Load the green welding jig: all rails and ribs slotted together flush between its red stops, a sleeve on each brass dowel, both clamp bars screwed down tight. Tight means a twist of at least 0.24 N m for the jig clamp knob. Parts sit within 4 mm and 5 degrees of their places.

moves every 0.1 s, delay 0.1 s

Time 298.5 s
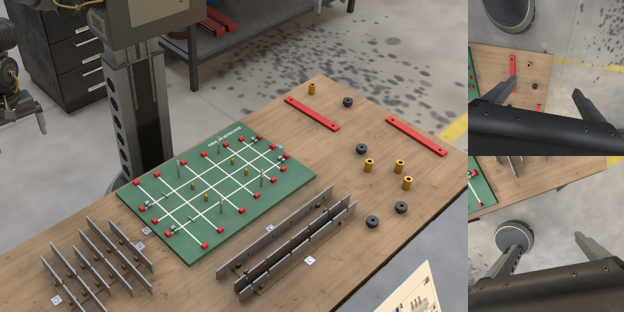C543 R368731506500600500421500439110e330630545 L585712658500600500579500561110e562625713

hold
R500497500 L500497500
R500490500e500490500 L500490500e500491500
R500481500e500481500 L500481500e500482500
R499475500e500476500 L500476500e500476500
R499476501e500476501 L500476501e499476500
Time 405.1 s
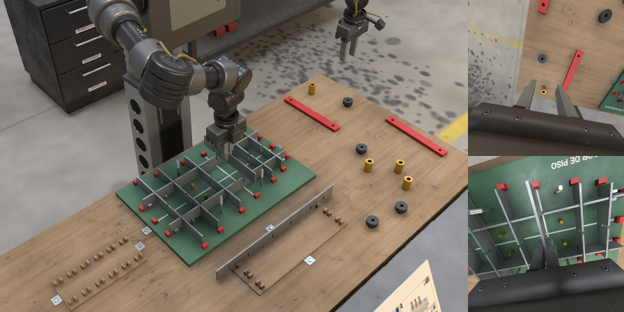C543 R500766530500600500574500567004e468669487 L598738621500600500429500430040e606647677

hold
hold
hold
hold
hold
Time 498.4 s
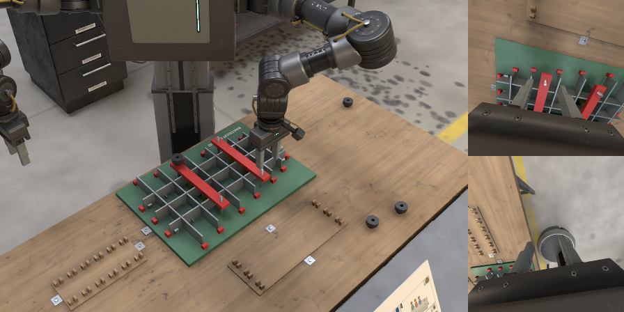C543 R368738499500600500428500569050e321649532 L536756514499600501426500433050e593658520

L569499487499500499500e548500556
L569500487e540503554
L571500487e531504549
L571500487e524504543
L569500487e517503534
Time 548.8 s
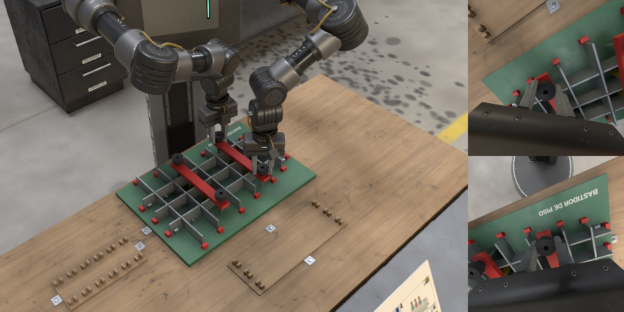C543 R494768553500600500593500537033e459675510 L526768518500600500402500522033e570662536

R499500501500564500500e501498501 L500500501500564500500e502500501
R499500501500564500500e503496502 L500500501500564500500
R500500501500564500500 L500500501500564500500e502505501
R500500501500564500500e501501501 L500500500500564500500
R500500501500564500500e502496501 L500500500500564500500
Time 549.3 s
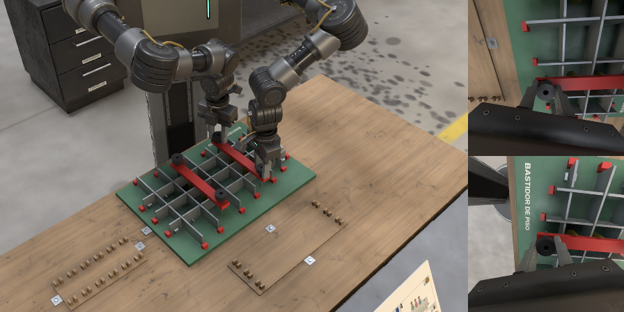C543 R494768553500600500574500433033e459676510 L525769518500600500476500597033e570661536

R500500501500563500500 L500500500500563500500e503502501
R500500501500564500500 L500500500500563500500
R500500500500563500500e500499500 L500500500500563500500
R500500500500551500500 L500500500500551500500
R500500500500528500500 L500500500500528500500
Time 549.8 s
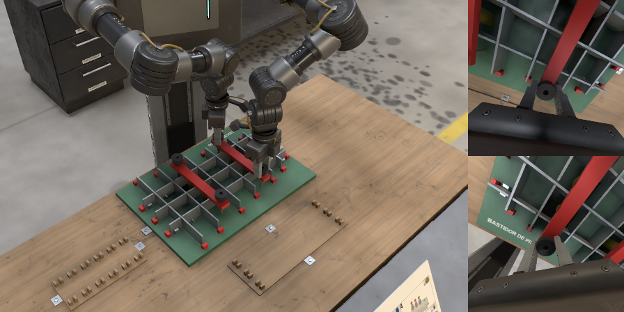C543 R494769553500600500475500403033e459675510 L525769518500600500575500566033e569660536

hold
hold
hold
R500500500500499500510 L500500500500499500510
R500500500500494500500 L500500500500494500500
R500500500500474500500e504491502 L500500500500475500500
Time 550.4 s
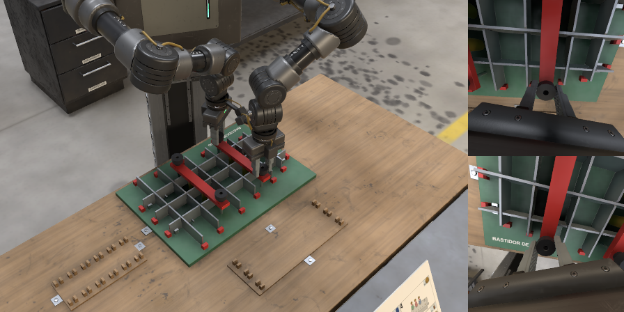C543 R494769553500600500462500407033e459676510 L525769518500600500583500556037e569660536

R500500500500454500500 L500500500500454500500
R500500500500441500500 L500500500500441500500
R500499501500438500500 L500499500500437500500
R500500500500436500500 L500500500500436500500
R499500500500437500500e501499501 L500500500500437500500e506509502
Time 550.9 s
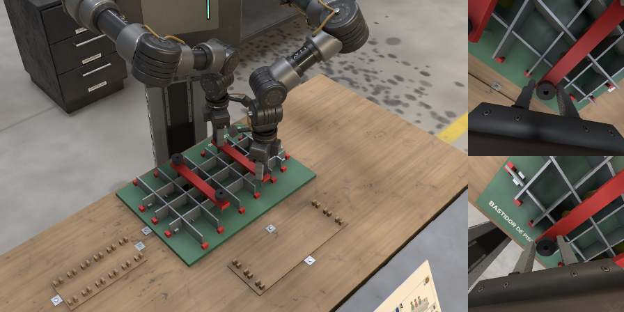C543 R494769553500600500546500411043e461670511 L525769518500600500512500599043e572665537

R500500500500436500500 L500500500500437500500
R500500500500437500500e501503501 L500500500500437500500
R500500500500437500500e500502500 L500501501500437500500
R500500500500436500500 L500500501500436500500
R500499500500436500500e500501500 L500499499500436500500
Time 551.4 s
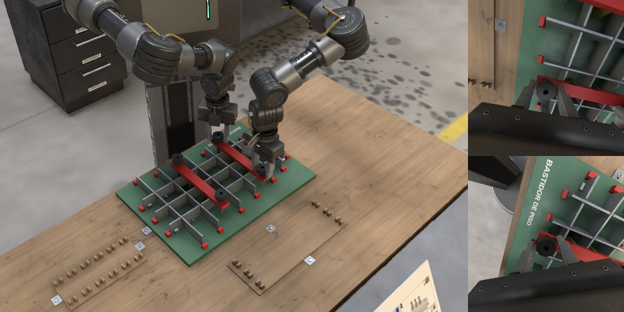C543 R494769553500600500600500501043e461670511 L526769518500600500417500556043e575670539

R500500500500436500500 L499500500500436500500e502508502
R500500500500436500500e500498500 L500500500500436499500
R500500499500436500500e500500500 L499500500500436500500
R499501501500436500500e498506499 L500501501500436500500e500504500
R500499500500436500500 L500499500500436500500e499496499
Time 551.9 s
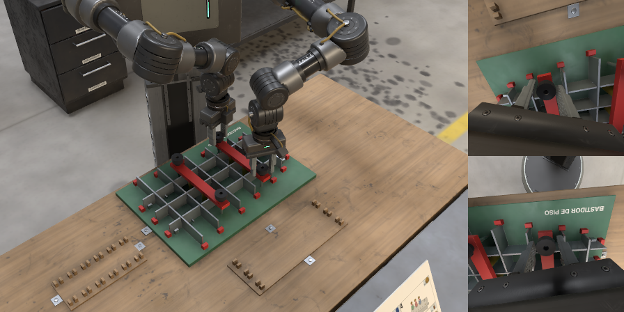C543 R494769553500600500544500590043e461671511 L525769518499600500413499451043e576675540

R500499500500436500500e500501500 L500499500500436500500
R499500500500437500500e499502499 L499501500500437500500e498501499
R500500501501436500500 L500500500500436500500e500498500
R500500500500437500500e501499501 L500499499500437500500
R500501500500437500500e499503499 L500500500501437500500e501502501
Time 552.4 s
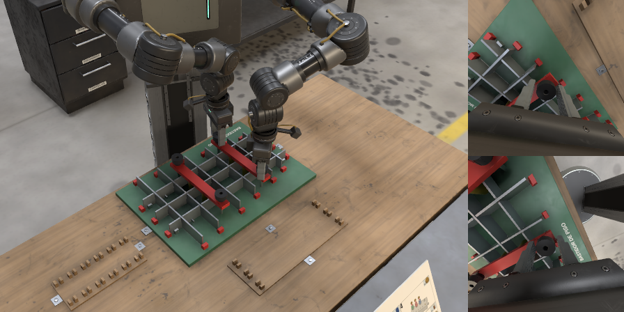C543 R494768553500600500439500579043e461670512 L526769518500600500506500400043e576674540

R500500500500437500500 L500500500501437500500e499497499
R500499500500436500500e499500499 L500500500500436500500
R499500500500440500460e498504499 L499500501500440500460
R499500500500462500460 L500499501500462500460
R500500500500489500460 L500500500500489500463
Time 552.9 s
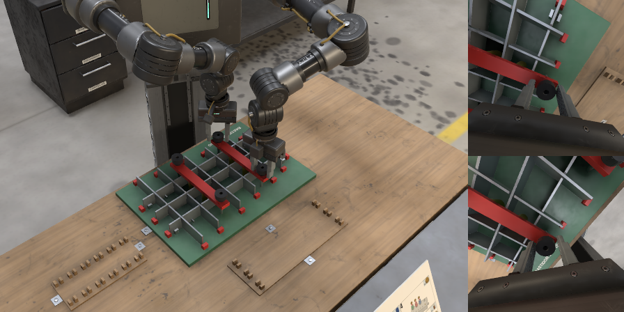C543 R494768553500600500401500486039e460671511 L526768518500600500590500456033e576675540

R499501501500520501467 L500500500500520500500
R499501501500542500500 L500500500500542500500
R499501501500554500500 L500500500500554500500
R500501501500558500500 L500500500500557500500
R500501501500559500500 L500500500500557500500e497490497
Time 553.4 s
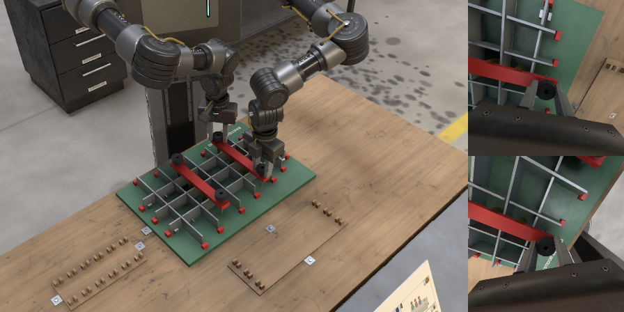C543 R494768553500600500407500536033e459675511 L526769518500600500556500417032e575673539

R500501501500559500500e500499499 L500500500500558500500
R500501501500559500500 L500500500500558500500
R500501501500559500500 L500500500500559500500
R500501501500559500500e500501500 L500500500500558500500e495490497
R500501500500559500500e501495500 L500500500500558500500
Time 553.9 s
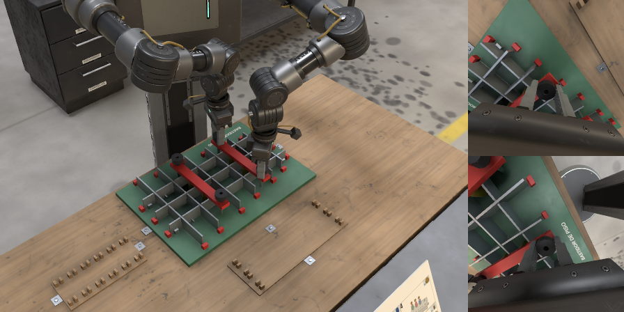C543 R494768553500600500481500598033e459676510 L526769518500600500460500409032e574668538

R500501500500558500500 L500500500500557500500
R500501500500558500500 L500500500500557500500
R500501500500558500500e501499501 L500500500500558500500e495490498
R500501500500558500500 L500500500500558500500
R500501500499558500500e500501500 L500500500500558500500
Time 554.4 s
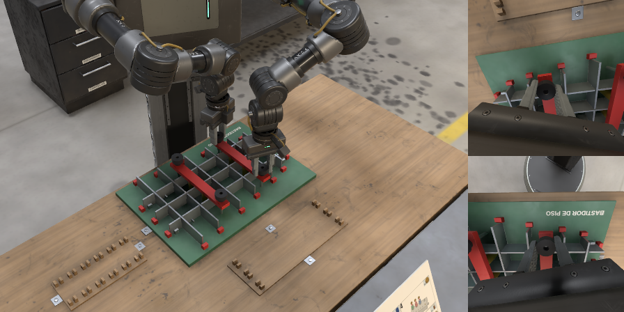C543 R494768553500600500573500569033e459675510 L526769518500600500401500484032e571663537

R500501500499558500500e501500501 L500500500500558500500e499498500
R500501500499558500500e502496501 L500500500500558500500
R500501500500557500500 L500500500500557500500
R500501500500558500500e498506499 L500500500500558500500e501501500
R500501500500556500500e502497501 L500500500500556500500
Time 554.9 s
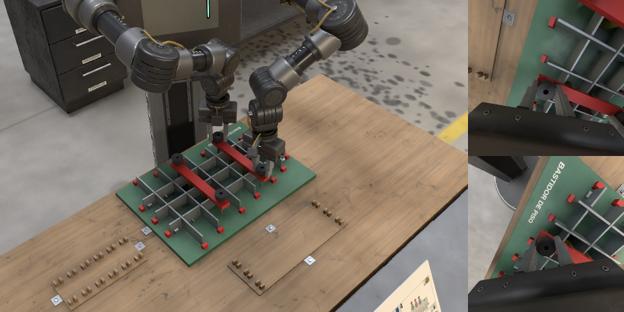C543 R494769553500600500597500476033e459676510 L526769518500600500434500575032e570661536

R499501500500547500500 L500500500500547500500
R499501500500537500500 L500500500500536500500
R499501500500530500500e500503500 L500500500500530500500e502501500
R499501500500529500500 L500500500500529500500e505507502
R499501500500530500500 L500500500500530500500
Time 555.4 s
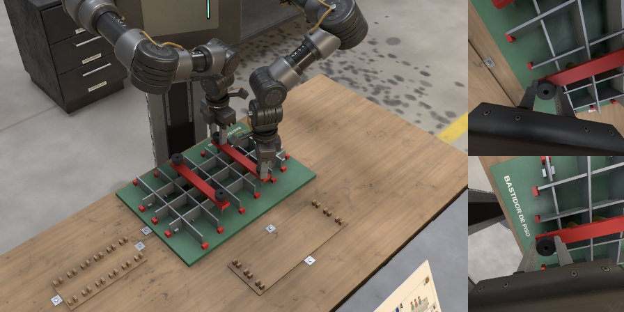C543 R494769553500600500559500419033e459676510 L526769518500600500498500600032e570662536

R499501500500528500500e500500500 L500500500500528500500
R499501500500519500500 L500500500500519500500
hold
hold
hold
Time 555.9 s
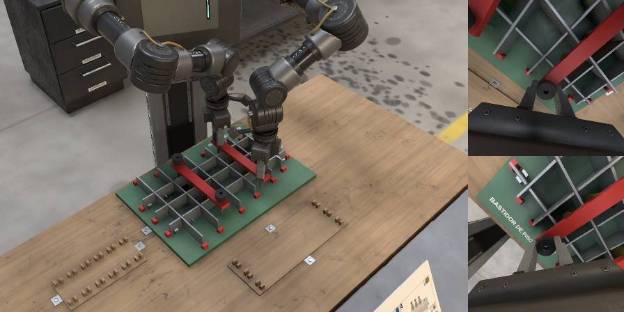C543 R494769553500600500531500405033e459675510 L526769518500600500527500596032e570661536

R500500500500512500500 L499500500500513500500
R500500500500521500500 L499500500500522500500
R500500500500518500500 L499500500500519500500
hold
L500500500
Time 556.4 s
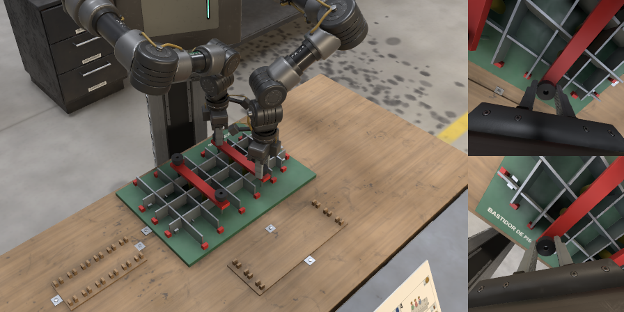C543 R494769553500600500512500401032e458677510 L525769518500600500545500589033e570661536

L500500500500502500500
hold
hold
R500500500500512500500 L500500500500504500500
R500500500500523500500 L500500500500506500500
R500500500500530500500e503495502 L500500500500506500500
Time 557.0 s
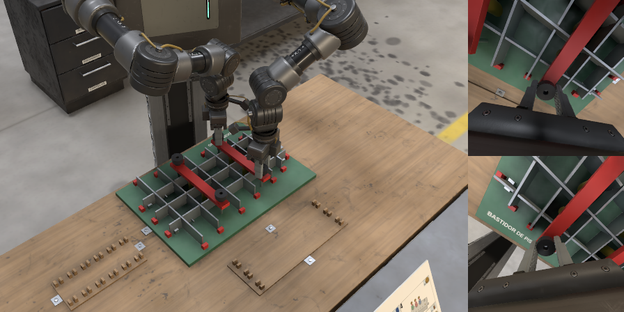C543 R494769553500600500499500400032e458678510 L526769518500600500548500587033e570661536

R500500500500530500500e504490502
R500500500500520500500
R500500500500509500516 L500500500500502500517
hold
hold
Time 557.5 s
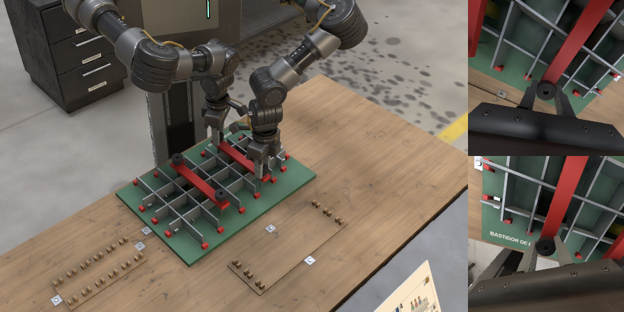C543 R494769553500600500472500404034e459675510 L526769518500600500551500586041e570660536

hold
hold
hold
R500499500500499500500 L500499500500498500500
R500496500500491500500 L500495500500490500500
R500491500500481500500 L500490500500479500500
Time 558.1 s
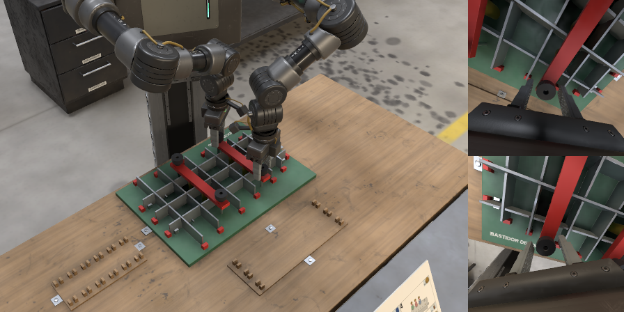C543 R494768553500600500475500403050e459675510 L526768518500600500547500588050e570660536

R499484500500467500500 L499484500500465500500
R498479500500455500500e501475499 L498479499500452500500
R497479497500448500500e499471499 L496478497500445500500
R494482495500446500500 L493481494500443500500
R491485492500446500500 L490486491500443500500
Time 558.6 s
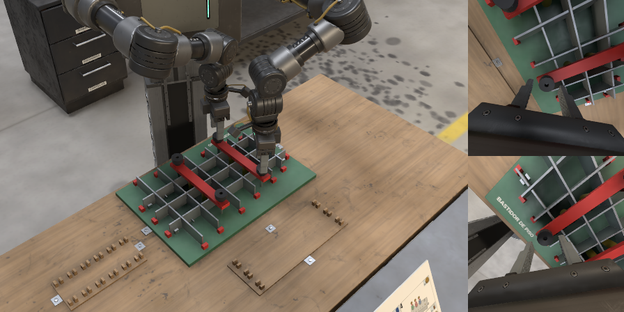C543 R492759552500600500548500412050e458663510 L524759517500600500470500595050e572657538

R488488489500446500500 L488489488500443500500e490499495
R485492486500446501500 L485493487500443500500
R483495485500446501500 L483495485500443500500
R482497484500446500500 L482498484500442500500
R481497483500446500500e480489489 L481498483500443500500
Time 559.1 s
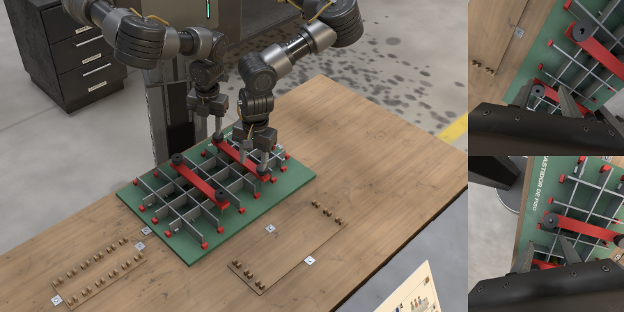C543 R485755546500600500599500487050e451656505 L517755510500600500404500527050e566660534

R480498482500446500500e480488490 L481498483500443500500e480502492
R481498483500446500500e479489491 L481498484500444500500e478498490
R481498483500446500500e478491490 L481498484500443500500e477499492
R481497483500446500500e478491491 L481498484500443500500e478498493
R481498483500446500500e477492491 L482498483500444500500e478501493
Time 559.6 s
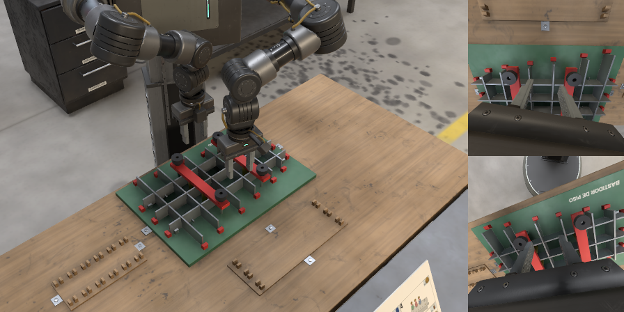C543 R475754537500600500569500572050e440651500 L507754502500600500425500434050e555660530

R481499483500446500500e477493492 L482498483500443500500e476499493
R481500483500448500500 L482500484500445500500e478503494
R483502485500452501500 L483502484500448500500e477502495
R485505487500458501500 L486505487500455500500e480503496
R489508490500467500500 L489507489500463500500
